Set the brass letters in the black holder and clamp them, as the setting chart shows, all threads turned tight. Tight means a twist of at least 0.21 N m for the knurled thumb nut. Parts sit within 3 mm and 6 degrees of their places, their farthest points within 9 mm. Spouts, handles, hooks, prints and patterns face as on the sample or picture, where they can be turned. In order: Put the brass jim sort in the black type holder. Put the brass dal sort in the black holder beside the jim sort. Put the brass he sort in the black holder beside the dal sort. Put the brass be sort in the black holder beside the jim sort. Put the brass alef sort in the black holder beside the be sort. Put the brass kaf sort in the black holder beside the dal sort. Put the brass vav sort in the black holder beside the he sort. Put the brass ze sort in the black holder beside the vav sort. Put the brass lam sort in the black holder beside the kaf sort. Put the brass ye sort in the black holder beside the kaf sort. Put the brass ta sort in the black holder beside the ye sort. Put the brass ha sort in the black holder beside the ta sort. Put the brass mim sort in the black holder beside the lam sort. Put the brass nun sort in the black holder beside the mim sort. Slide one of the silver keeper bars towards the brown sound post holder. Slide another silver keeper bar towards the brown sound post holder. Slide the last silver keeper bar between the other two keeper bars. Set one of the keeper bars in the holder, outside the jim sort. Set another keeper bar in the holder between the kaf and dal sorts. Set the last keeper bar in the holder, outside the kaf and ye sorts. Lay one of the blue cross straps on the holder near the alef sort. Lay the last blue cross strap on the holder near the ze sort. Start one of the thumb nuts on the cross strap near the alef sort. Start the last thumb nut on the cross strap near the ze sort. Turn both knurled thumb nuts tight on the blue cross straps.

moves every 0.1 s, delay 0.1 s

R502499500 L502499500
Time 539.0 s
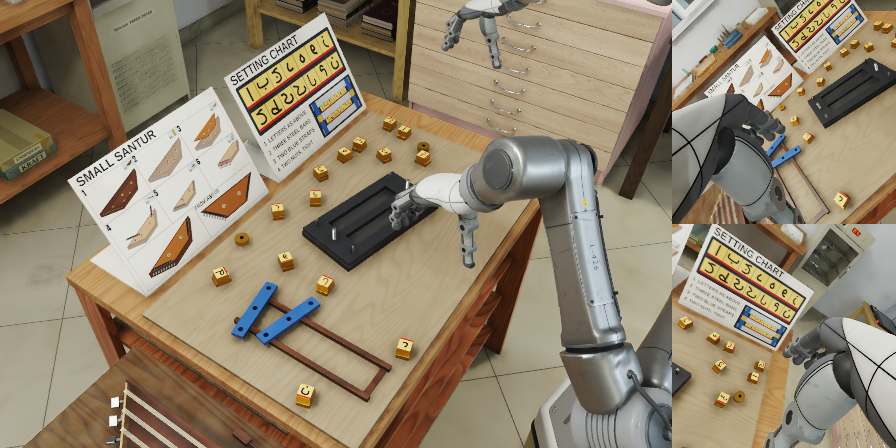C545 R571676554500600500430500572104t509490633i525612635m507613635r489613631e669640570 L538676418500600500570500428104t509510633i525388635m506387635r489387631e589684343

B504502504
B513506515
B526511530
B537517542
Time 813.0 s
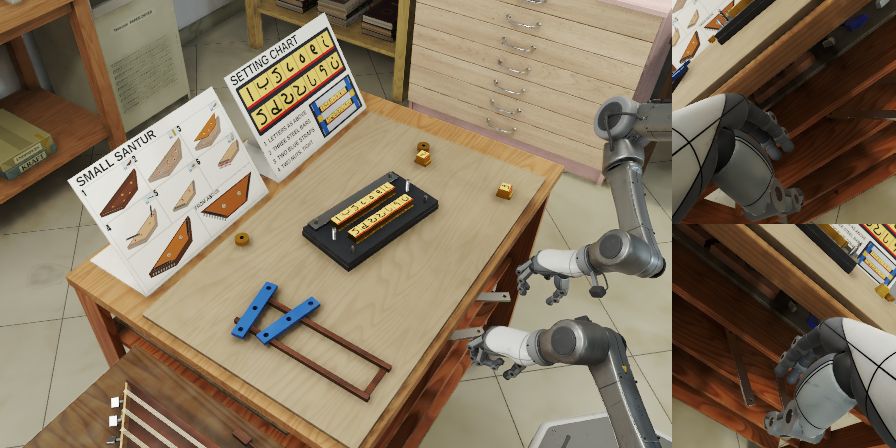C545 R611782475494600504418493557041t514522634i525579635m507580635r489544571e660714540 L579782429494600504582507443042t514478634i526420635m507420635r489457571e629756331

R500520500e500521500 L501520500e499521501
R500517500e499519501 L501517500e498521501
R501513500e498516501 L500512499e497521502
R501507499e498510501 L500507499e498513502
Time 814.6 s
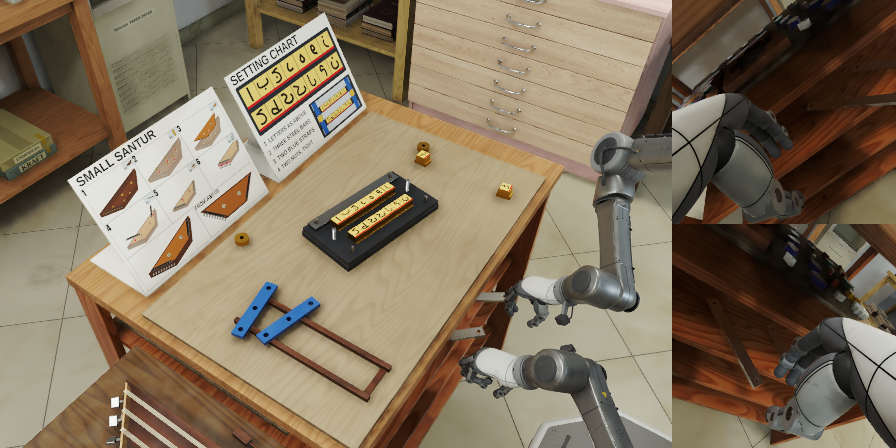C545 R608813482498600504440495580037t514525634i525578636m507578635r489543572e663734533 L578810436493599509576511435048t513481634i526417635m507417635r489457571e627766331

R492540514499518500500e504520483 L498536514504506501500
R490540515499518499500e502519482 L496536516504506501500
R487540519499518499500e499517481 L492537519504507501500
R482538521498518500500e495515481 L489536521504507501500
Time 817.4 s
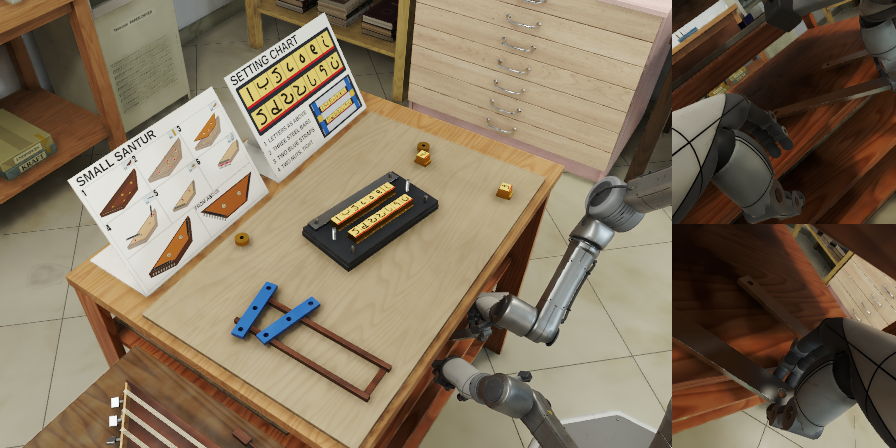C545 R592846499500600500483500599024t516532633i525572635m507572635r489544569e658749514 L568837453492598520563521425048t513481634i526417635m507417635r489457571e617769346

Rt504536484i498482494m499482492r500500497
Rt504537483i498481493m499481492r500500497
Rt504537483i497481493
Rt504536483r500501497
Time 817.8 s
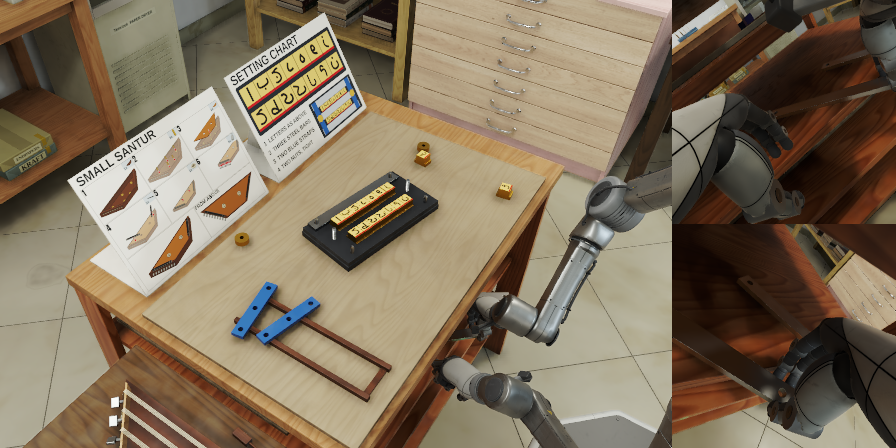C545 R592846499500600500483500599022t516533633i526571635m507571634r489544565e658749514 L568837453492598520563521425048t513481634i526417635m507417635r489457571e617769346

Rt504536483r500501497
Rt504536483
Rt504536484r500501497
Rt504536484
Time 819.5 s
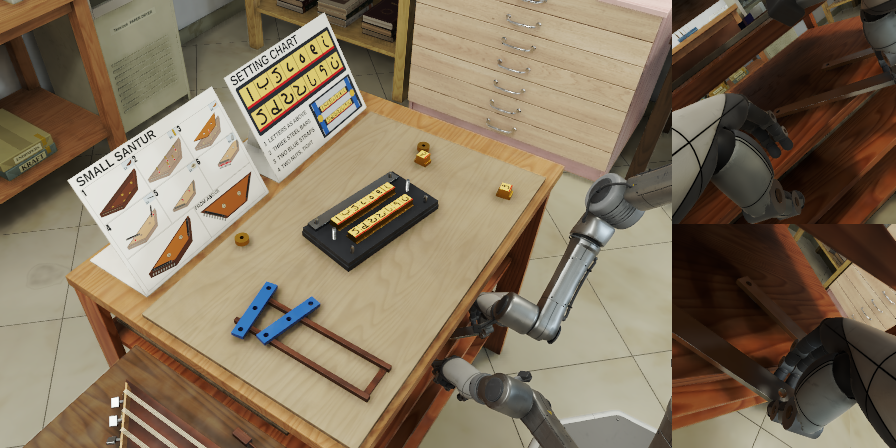C545 R594844500503600502478498598022t516533633i524571635m506571634r489546560e659747517 L568837453492598520563521425048t513481634i526417635m507417635r489457571e617769346

R508491503503495497500t502536484
R508492504503494498500t502536484
R509494504503493499500t502536484
R509496503503493500500t502536484 L500500501
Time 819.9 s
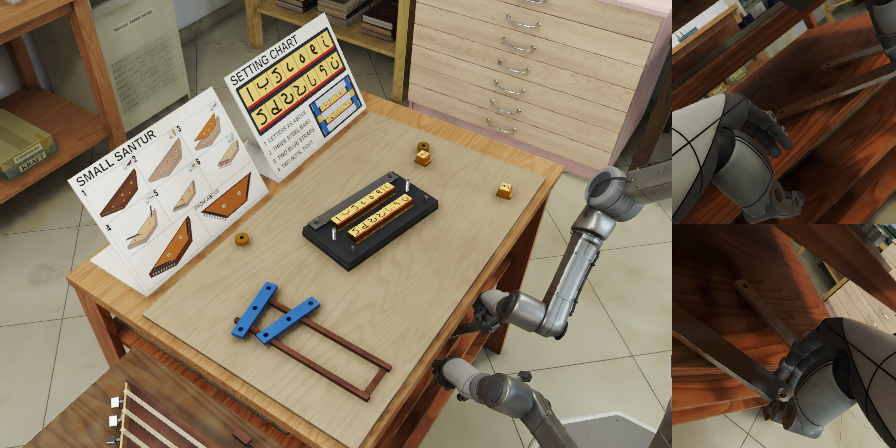C545 R597841502506600507471495595022t516533633i524571635m506570634r489546560e659745521 L568837453492598520563521425048t513481634i526417635m507417635r489457571e617769346

R510497503503493501500t502536484 L500500503
R509498504503492501500t502536484 L500501505500501500500
R510499504503492501500t502536484 L499501506
R509498504503493501500t502536484 L499501507
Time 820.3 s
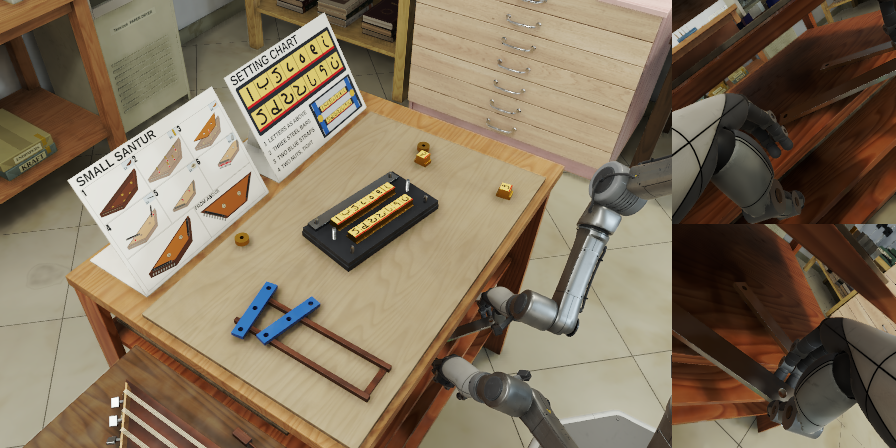C545 R601841504504599512460490591022t516533633i524571635m506570634r489546560e663744524 L568838455492598520562521424048t513481634i526417635m507417635r489457571e616769348

R509498503503493501500t502536484 L499502508501501499500
R508498504503492502500t502536484 L499503509
R508499503502492502500t501536484e503495507 L499502510
R507499502502493501500t501536484 L499502511
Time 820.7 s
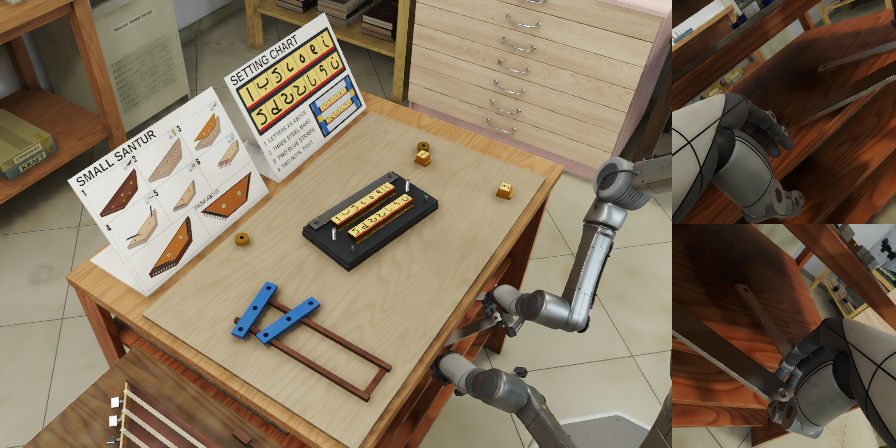C545 R604841506500599517451485586022t516533633i524571635m506570634r489546560e665742527 L567839459493598521562521424048t513481634i526417635m507417635r489457571e615770352

R507498502502494501500t501536484 L499503510501501500500
R507498502502494501500t501536484 L499502509
R505498502502495502500t501536484 L498501509
R504499501502495502500t501536484 L499501508500501500500
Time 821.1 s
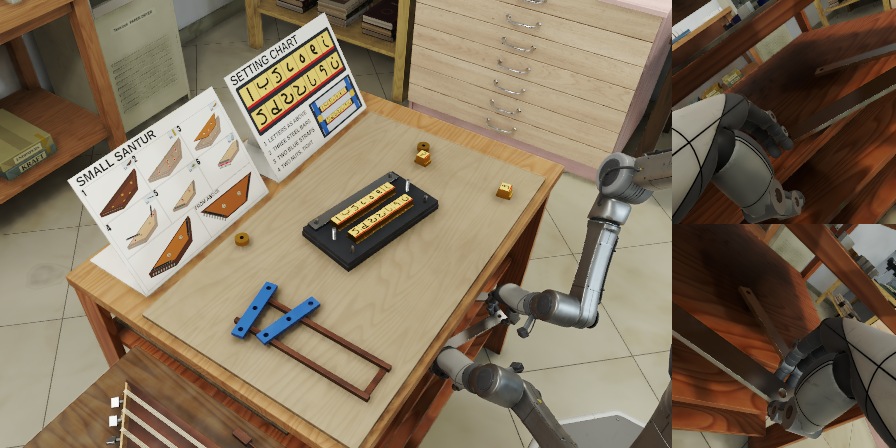C545 R607840507497598520444482581022t516533633i524571635m506570634r489546560e667741529 L566841463493597522561521424048t513481634i526417635m507417635r489457571e614770356

R504499501501496501500t501536484 L499502507
R503498501501497500500t501536484 L499501505
R502498501501498500500t501536484 L500500503
Rt500536484
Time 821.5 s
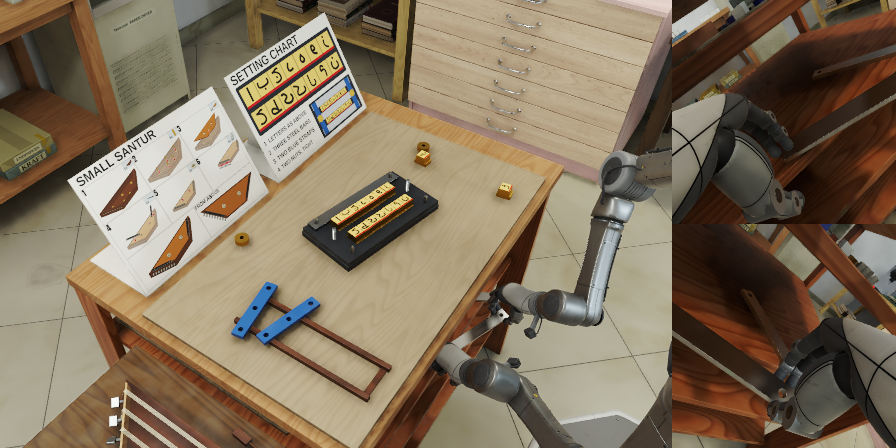C545 R608840508495598521440480577022t516533633i524571635m506570634r489546560e668740530 L566842466494597522560521423048t513481634i526417635m507417635r489457571e614770359

Rt500536484 L500499500501500499500
Rt500536484
Rt500536484i499481494 L500499500500500500500
Rt500536484
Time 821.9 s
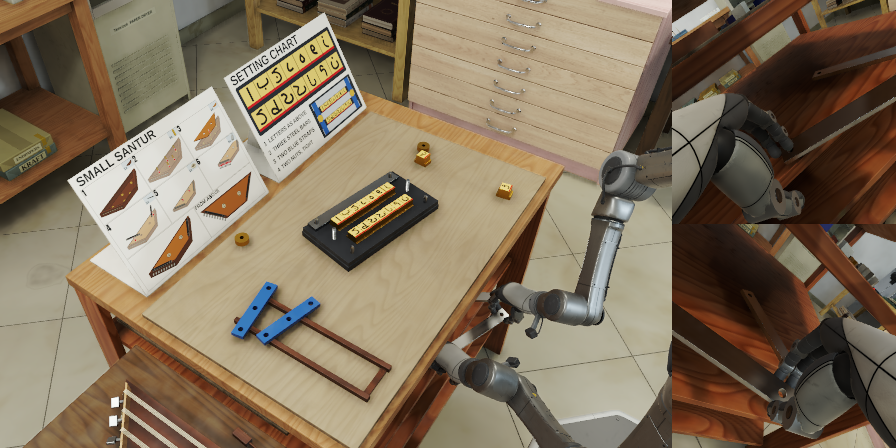C545 R608841508495598521440480577022t516533633i524571635m506570634r489546560e668740530 L566842466495597522560521423048t513481634i526417635m507417635r489457571e613770359

Rt500536484
Rt500536484
Rt500536484
R500498498t500536484
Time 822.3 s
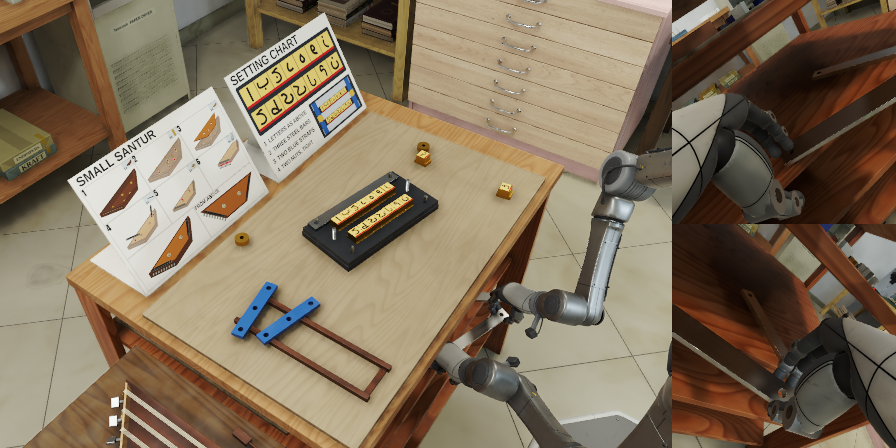C545 R608841508495598521440480577022t516533633i525571635m506571635r489546560e668740530 L566842466494597522560521423048t513481634i526417635m507417635r489457571e613770359

Rt500536484
Rt500536484
Rt500536484
Rt499536484
Rt499536484
Rt499536484 L499500501
R501499499t499536484 L498500504500501500500
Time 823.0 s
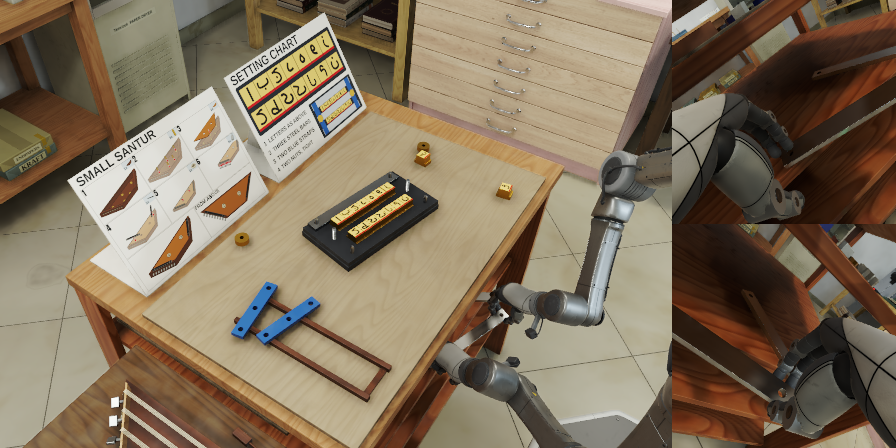C545 R608840507495598521440480577022t516533633i525571635m506571635r489546560e668741529 L566842467494597522560521423048t513481634i526417635m507417635r489457571e613770359

R502499498t499536484 L497500506
Rt499536484 L496500507500501500500
Rt499536484 L496500508500502500500
R501498499t499536484 L496500508
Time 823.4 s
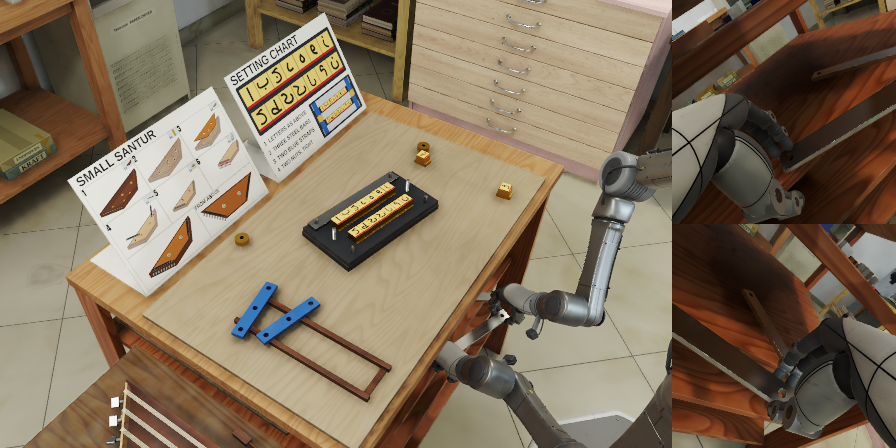C545 R608841507495598521440480577022t516533633i525571635m506571635r489546560e668741529 L564842470495597522559521422048t513481634i526417635m507417635r489457571e610770362

Rt499536484 L496500506500501500500
Rt499536484 L498499505
Rt499536484 L499499502
Rt499536484 L500499500
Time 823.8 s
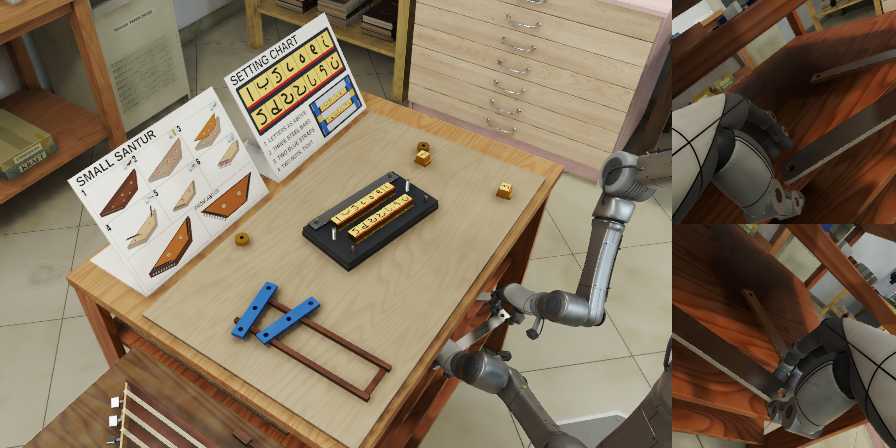C545 R609841507495598521440480577022t516533633i525571635m506571635r489546560e668741529 L563842472495597522558520421048t513481634i526417635m507417635r489457571e608770364

Rt499536484
Rt499536484
Rt499536484 Lt500499500i500501500m500501500
Rt499536484 L500501500t500496500i499502500
Rt499536484 L499503501500501500500t501489499i499505500m500505499r500500498
Rt499536484 L498505503t500498500i500502500m500502500r499500500
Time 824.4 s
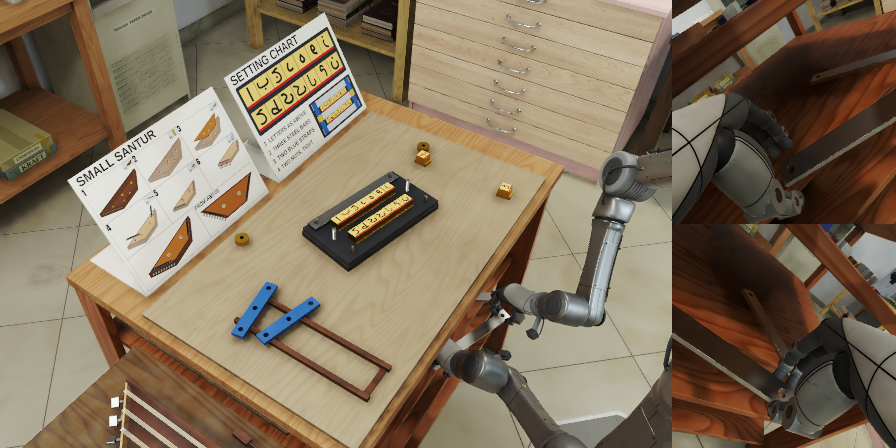C545 R609841507495598521440480577022t516533633i525571635m506571635r489546560e668741529 L563843472495597522558520421044t514479634i526419635m507418635r489457571e608770365

Rt499536484 L498505503t500496500i500503500m500503500r499500500
Rt498536484 L498504503t501485496i499509498m500508498r500500498
Rt498536484 L499502502t500499500i500503500m500502500r501500501
Rt498536484 L500501501t500497500i500502500m500502500r501500501
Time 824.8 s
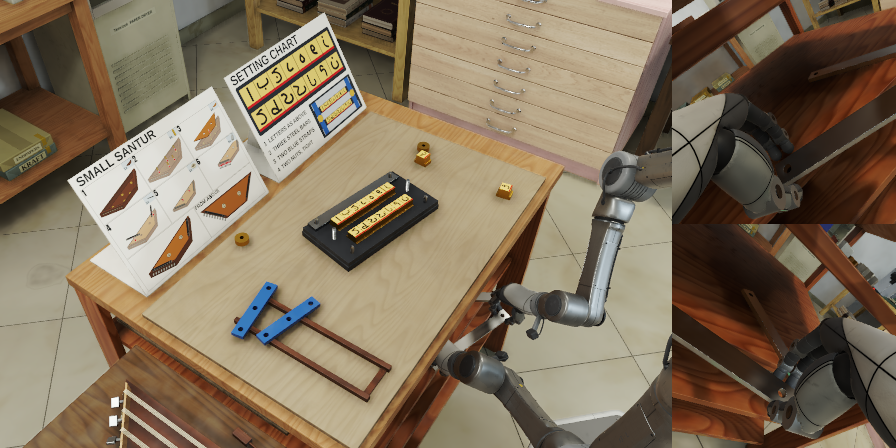C545 R609841507495598521440480577022t516533633i525571635m506571635r489546560e668741529 L562845474496598522557520421026t516468632i525426634m507425634r489457570e608770368

Rt498535484i498480493 Lt499507502i501498501m500498502r500500502
Rt498535484
Rt498536484 Lt500502501i500500501m500500501
Rt498536484 Lt500498500i500501500m500501500
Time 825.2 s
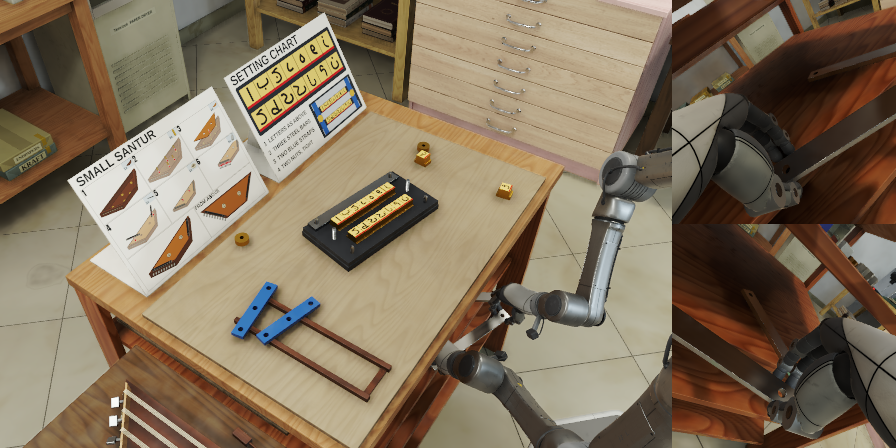C545 R609841507495598521440480577022t516533633i526571635m506571635r489546560e668741529 L562846474495597522557520421034t515474634i526424635m507423636r489457571e608770368

Rt498536484 Lt501490498i499505499m500505498r500500498
Rt498536484 Lt502477494i499511497m500511496r500500497
Rt498536484 Lt504465487i498517495m499516494r500500497
Rt498536484 Lt504463484i498518494m499516493r500500497
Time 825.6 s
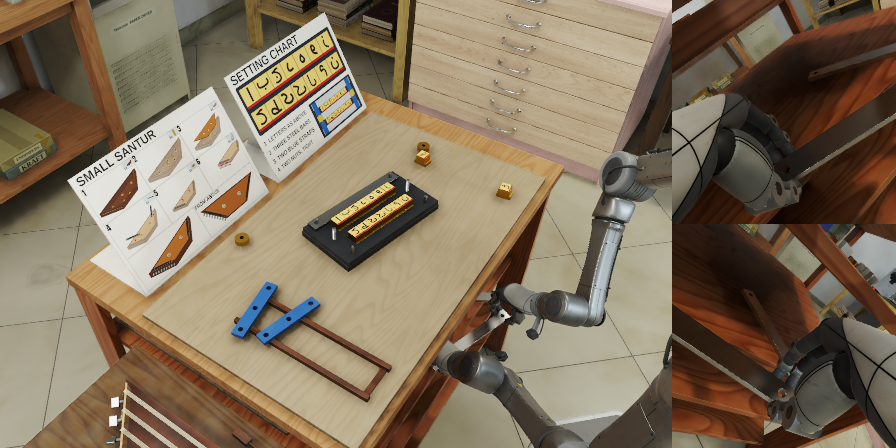C545 R609841507495598521440480577022t516533633i527571635m506571635r489546560e668741529 L562846474495598522557520421022t516467633i525429635m506428634r489457568e608770368

Rt498536484 Lt504463483i498519493m499518493r500500497
Rt498536484 Lt504463483i498520493r500500497
Rt498536484 Lt504464483r500500497
Rt498536484 Lt504463483r500499497
